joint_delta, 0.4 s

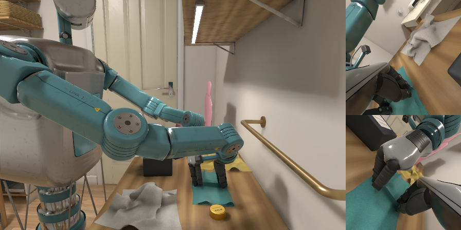R joints 67 6 -56 44 82 -62 -74, 606 -21 17, 14 4 -99, -1 100 4, 0, tips 14 36 126, 22 50 125, 4 51 126. L joints 62 16 -68 76 72 -55 -45, 520 -24 17, 15 -3 -99, -1 100 -3, 0, tips 15 -35 125, 21 -49 125, 4 -50 126. Torso joints 260. Base. Camera 480 -686 378, -6 98 -19, 100 6 0

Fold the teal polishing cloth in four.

R500505500509498496507500t502517495i499493497m500496498 L501504500508499494507500t501485495i499507497m500505498 B500500500
